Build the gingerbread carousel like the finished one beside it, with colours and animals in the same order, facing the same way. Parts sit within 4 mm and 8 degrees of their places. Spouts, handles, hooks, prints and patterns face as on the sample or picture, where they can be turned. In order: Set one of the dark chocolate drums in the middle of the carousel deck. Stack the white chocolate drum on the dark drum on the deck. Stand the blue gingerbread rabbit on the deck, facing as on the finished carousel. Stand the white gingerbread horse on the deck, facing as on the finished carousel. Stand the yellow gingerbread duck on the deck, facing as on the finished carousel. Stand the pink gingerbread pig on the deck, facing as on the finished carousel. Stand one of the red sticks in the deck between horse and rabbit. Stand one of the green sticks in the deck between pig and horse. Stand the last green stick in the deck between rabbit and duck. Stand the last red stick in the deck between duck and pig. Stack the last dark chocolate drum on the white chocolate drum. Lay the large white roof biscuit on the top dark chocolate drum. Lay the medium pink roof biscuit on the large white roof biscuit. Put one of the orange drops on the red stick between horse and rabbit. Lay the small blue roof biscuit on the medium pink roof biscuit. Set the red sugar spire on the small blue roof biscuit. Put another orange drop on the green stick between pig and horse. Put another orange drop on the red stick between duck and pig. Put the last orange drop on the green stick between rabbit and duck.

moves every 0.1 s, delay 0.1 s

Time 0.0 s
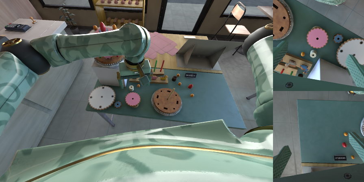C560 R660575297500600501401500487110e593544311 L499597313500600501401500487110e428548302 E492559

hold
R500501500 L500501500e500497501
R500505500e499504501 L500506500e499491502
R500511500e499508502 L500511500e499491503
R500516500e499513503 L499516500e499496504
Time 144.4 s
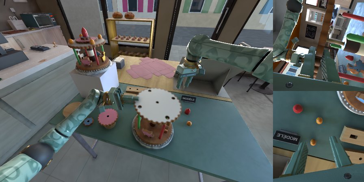C542 R568590357500600500403499477043e600534292 L504584326597490479510600499014e414600275 E500541

R500499500 L500516499
L500517499
L500518499
L500516499
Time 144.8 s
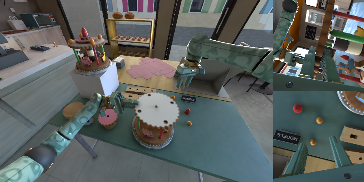C542 R568590357500600500403499477043e600534292 L504592326597490478510599499014e416602274 E500541

L500513499e507506496
L500509499e508506496
L500504500e507505497
L500501500e504502498
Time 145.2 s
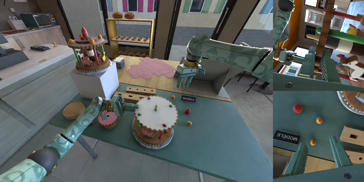C542 R567590357500600500403499477043e600534292 L504598326597490478510600499014e419604272 E500541

Le502501499
hold
hold
L500499499500500500509
hold
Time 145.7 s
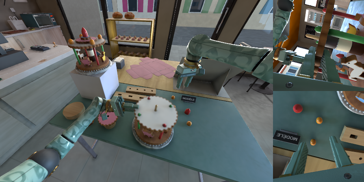C542 R567590357500600500403499477043e600534292 L504598326597490479510600499014e420605272 E500541

hold
hold
R500501499 L499500500
R500507499 L496499500
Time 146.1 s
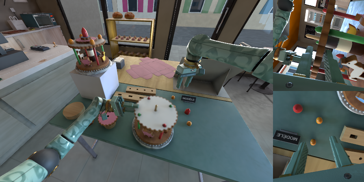C542 R567590357500600500403499477043e600534292 L504598326597490479510600499023e420605272 E500541

R500516499 L490499501
R499529499 L482500503500500501503
R499539498 L474501505501500503514
R499545498 L466503506502501507500
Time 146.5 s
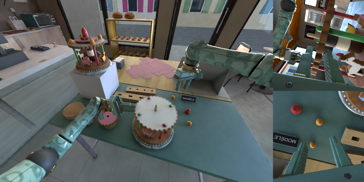C542 R567598357500600499403500477043e600538293 L499598327597491479509600499025e417604272 E500541

R499547498 L461504507502501511516
R499546498 L458505508503501514500
R499541497 L456506508503502515515
R499530498 L455506508503502516500
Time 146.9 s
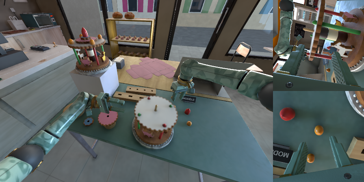C542 R567618356500600499403500477043e599549293 L483599330597506478494600502053e407597274 E500541

R500519499 L454506508504501517516
R500509499 L454506508504501517500
L455506507504502516514
L456506507504502515500
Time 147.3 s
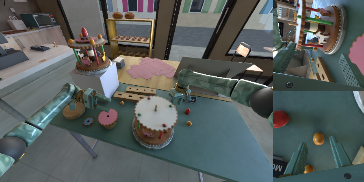C542 R567628355500600499403500477043e598554293 L463602334592531477470595508084e396587276 E500541

L460505507504502514505
L470504505503501511500
L481502503501501507500
L492501501500500504500
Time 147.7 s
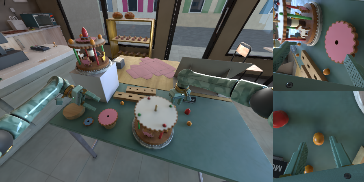C542 R567628355500600500403500477043e598554293 L446604338584550478452587514103e391579278 E500541

hold
hold
L500499500
hold
hold
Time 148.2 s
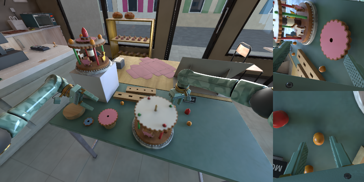C542 R567628355500600500403500477043e598554293 L444605338582553478449585514103e391578278 E500541

L502504499500500498500
L503510498499500496500
L505518498499500494500
L507522499499501493500
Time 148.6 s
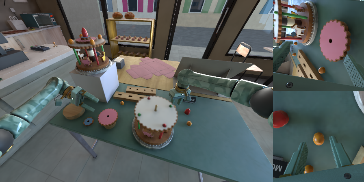C542 R567628355500600500403500477043e598554293 L445608338584549477453587513103e392580278 E500541

L508522498499501494500
L509519498499500496500
L513514496
L516509495
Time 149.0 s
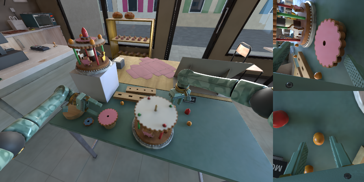C542 R567628355500600500403500477043e598554293 L449617337588541476460591512103e397585279 E500541

L517507495
L516506495
L512504496
L507502498
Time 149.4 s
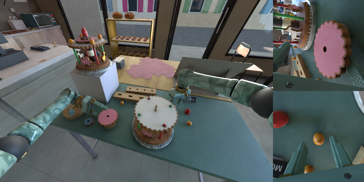C542 R567628355500600500403500477043e598554293 L456621335587542476460591512103e399588277 E500541

L503500499
hold
hold
L500499500500500500460
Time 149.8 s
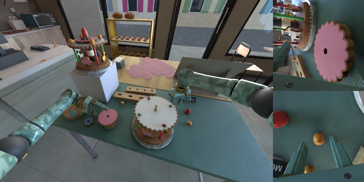C542 R567628355500600500403500477043e598554293 L457621335588542476460591512103e399589277 E500541

L500499500500500500460
L500500499500500500460
L500500499500500500460
L500499499500500500469
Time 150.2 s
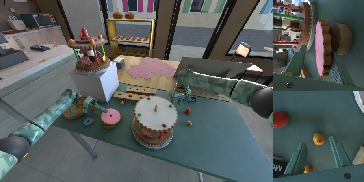C542 R567628355500600500403500477043e598554293 L457621335588542476460591512029e399589277 E500541

L500499500
hold
hold
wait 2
R500502500 L500496499
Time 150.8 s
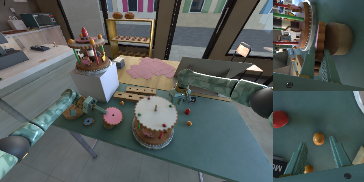C542 R567628355500600500403500477043e598554293 L457621335588542476460591512014e399589277 E500541

R500505501 L500492499
R499509501 L500486496
R499513501 L500481492
R499514500 L500479484
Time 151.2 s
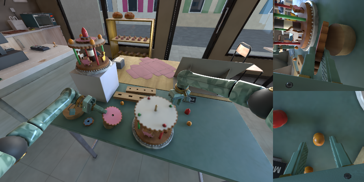C542 R567630356500600500403500477043e597555293 L457618334587542476460591512014e398588276 E500541

R500512500 L500478475
R500508500 L500479469
R500505499501500500477 L500481469
L500486475
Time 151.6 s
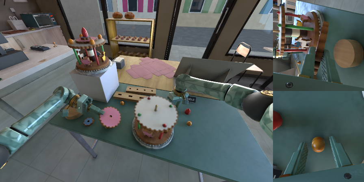C542 R567636356500600500403500477043e595559294 L457609325587543476459591512014e389587268 E500541

L500490483
R501500500 L500495492
hold
hold
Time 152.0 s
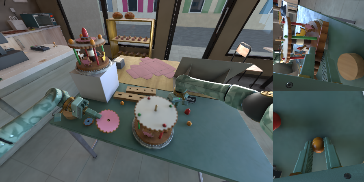C541 R567636356500600500403500477021e596559294 L457605317587542476459591512014e383585263 E500541

hold
L500499499
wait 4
R500495500 L504494496500500499500
R499487500 L510487492499501497500
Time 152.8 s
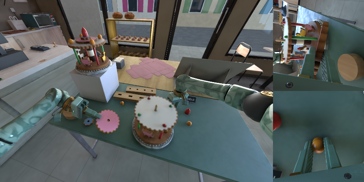C542 R567636356500600500403500477021e596559293 L457604317587542476460591512014e383585263 E500541

R496475499500501500500 L517477486499501494500
R493465497 L523468482498501492500e500503496
R489456496500501500500 L526463478497501492500e501504497
R486450495500502500500 L528462478497502491500
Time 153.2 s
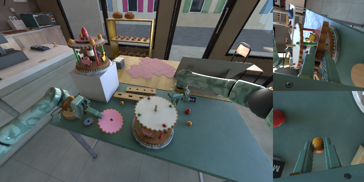C542 R565626356500600500402500478021e597554293 L464595312590535474467594511014e383586261 E500541

R485448495 L530465480498502491500
R484448495499502500500 L533469484498502491500
R483448494499502500500e494468502 L539478491497502490500
R483448494500502500500 L544487499497501490500
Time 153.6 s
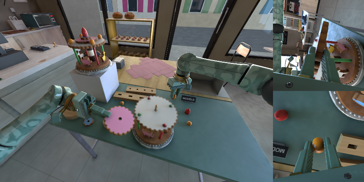C542 R559604354500600500402500481021e598542294 L477581303593523470479597508014e385588263 E500541

R484450495500502500500 L546494506497501491500
R486454495499502500500 L545499512497501491500
R489465497 L540504522497501491500
R493477498500501500500 L535507530497501491500
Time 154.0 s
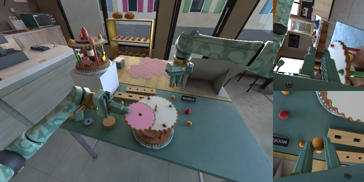C542 R552583352500600500401500484021e595529294 L496577305594508467493600503014e400596270 E500541

R497489499 L531509534498501492500
R499496499 L527509533498501493500
L520507526498500494500
L513505517499500496500
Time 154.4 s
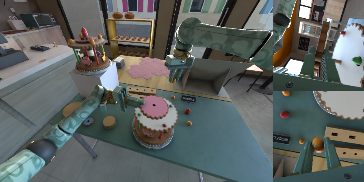C542 R550577352500600500401500485021e593525294 L510580318593495464505600499014e419598279 E500541

L505503509
hold
L500500500
hold
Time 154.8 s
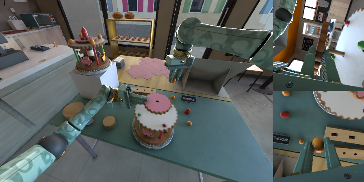C542 R550577352500600500401500485021e593525294 L514582323593491464509600498014e425598282 E500541

hold
L500501499500499500500
L500504499500498500500
L500507499500498501500
L500510499500498502500
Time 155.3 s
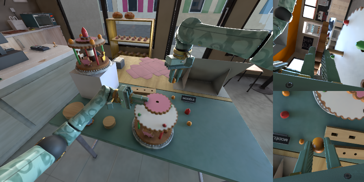C542 R550577352500600500401500485021e593525294 L514583323594491466508600498014e424599281 E500541

L500511500501498504500
L500511500503499507500
L500511499504500510500
L500510499504500512500
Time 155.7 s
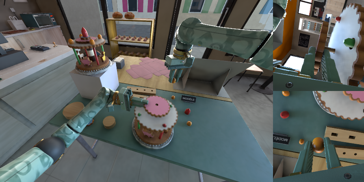C542 R550577352500600500401500485021e593525294 L514587323595498468502600500014e423599280 E500541

L500507499503500510500
L500504500502500507500
hold
L500500499
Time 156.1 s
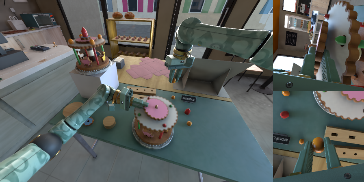C542 R550577352500600500401500485021e593525294 L514591323594513468487599505014e420596282 E500541

hold
hold
L500499500500500500504
hold
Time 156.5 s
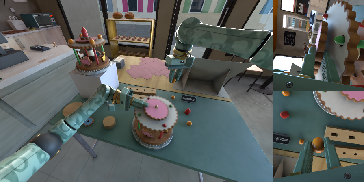C542 R550577352500600500401500485021e593525294 L514591323594514468487599505014e420596282 E500541

R499500499
R494501497 L497499500
R487503495500499500500 L494499501
R477506491500497500500 L489500503
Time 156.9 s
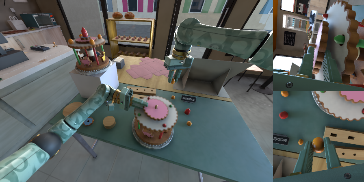C542 R548577351500600500401500484021e593525294 L513591323594514468487599505018e420596282 E500541

R467509488500496500500 L483500504
R462510486500496500500 L478500503502503503500
R460511485500495500500 L474501502503505505505
R462511485500495501500 L469502501505507508500
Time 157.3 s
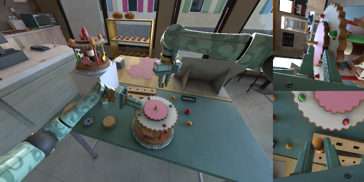C542 R534581346500600500402500479021e587526297 L505591325593517466484599507018e417594283 E500541

R465510487500496501500 L466503499506510510505
R473507490500497501500 L464503498507511511500
R482504493500498500500 L463503498508511511504
R492502496 L463503499509511511500
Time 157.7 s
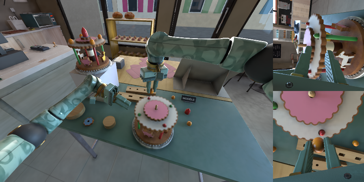C542 R520585342499600500404499473021e579527299 L490592325584533457473594519031e410586286 E500541

L464503499509511511503
L465503499509511510500
L464502500509510509504
L464502500510510509500
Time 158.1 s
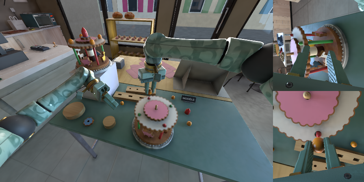C542 R519586341499600500404499473021e578527300 L474594325570551450463585537038e404577288 E500541

L465502500511510509504
L465502500511510508500
L465502501510510508503
L465502501511510507500
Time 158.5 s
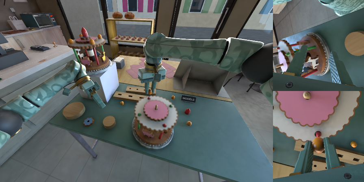C542 R519586341499600500404499473021e578527300 L459595326556567451460573556045e398570288 E500541

L465502501511509507504
L464502501511509506500
L465502501512509506504e484488491
L465501502512509505500e483488489
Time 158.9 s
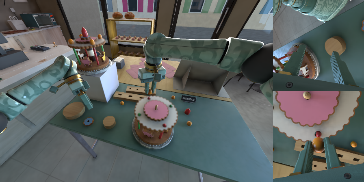C542 R519586341499600500404499473021e578527300 L443596327542580457463559572053e392565286 E500541

L466502502512509505503e484489488
L471506502512508504500
L477511502512508504504
L485520502512508503500
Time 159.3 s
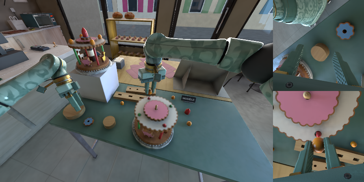C542 R519586341499600500404499473021e578528300 L430598328532589468470542586060e385562281 E500541

L493526502512508503503
L498530502512508502500
L500532502513508501504
L500532502513508501500
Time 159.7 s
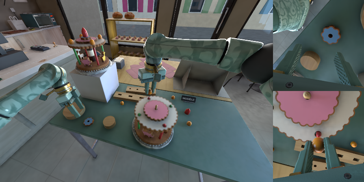C542 R519586341499600500404499473021e578528300 L426610330526595481480524595067e383570275 E500541

L500532502512507501503
L500530502512507500500e504528482
L500528502511507500500
L500521501509505500500
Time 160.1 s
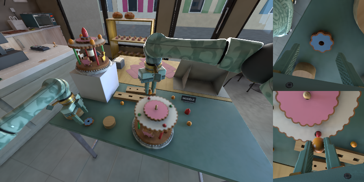C542 R519586341499600500404499473021e578528300 L426624331524597495491507599070e384581268 E500541

L500513501506503500500
L500506500
hold
hold
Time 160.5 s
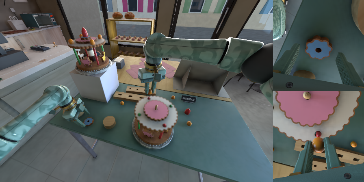C542 R519586341499600500404499473021e578528300 L426629331524597501495500600070e385587264 E500541

hold
R500503499
R500508499
R500514499
R500517499
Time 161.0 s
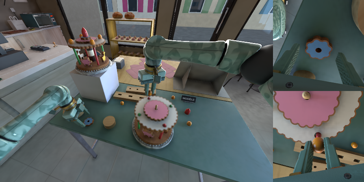C542 R519588341500600500404499473021e578529300 L426629331524597501495500600070e385587264 E500541

R500516499
R500513499
R500508500
R500505499
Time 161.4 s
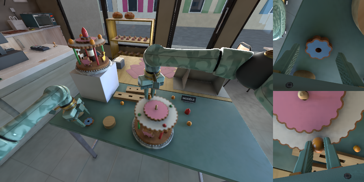C542 R519595341500600500404500473021e578533301 L426629331524597501495500600070e385587264 E500541

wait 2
R500499500
hold
R500499500500500500514
hold
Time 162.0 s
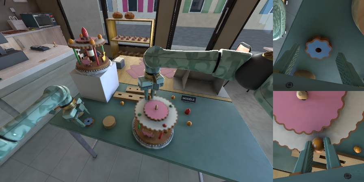C542 R519596341500600500404500473021e578533301 L426629331524597501495500600070e385587264 E500541

hold
hold
R500499499
R500494499 L502502500
R501488499 L504506500
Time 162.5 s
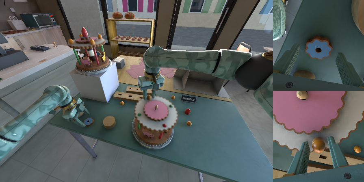C542 R519596341500600500404500473035e578533301 L426629331524597501495500600070e385587264 E500541

R507481500 L505510500
R515476500500500500503 L504511500
R528477502 L503509500
R539481502500501500500 L502506500501500500481
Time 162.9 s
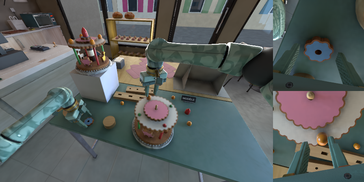C542 R522588341500600500404500473037e581529299 L428633331524597501495500600070e387589264 E500541

R546486503
R549489503
R550494503499501500500
R551498503499501500504
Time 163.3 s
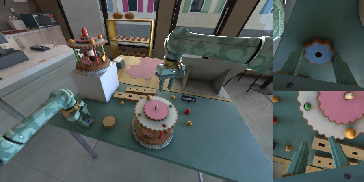C542 R541582342499600500404499474038e595527294 L428635331524597502495499600053e388590264 E500541

R549503504
R546508503500501499500
R539519502
R532529502500501499503
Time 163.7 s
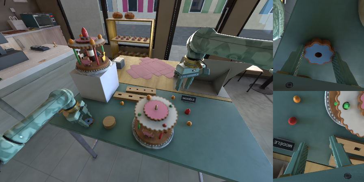C542 R562583343499600499403499475042e607529287 L428635331524597502495499600053e388590264 E500541

R527539502
R524544502
R522545501
R521545501501501500503
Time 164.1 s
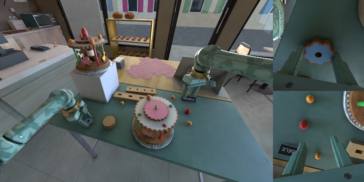C542 R574599344500600499403499476045e613539283 L428635331524597502495499600053e388590264 E500541

R521544501
R520540501
R515530501
R509519500
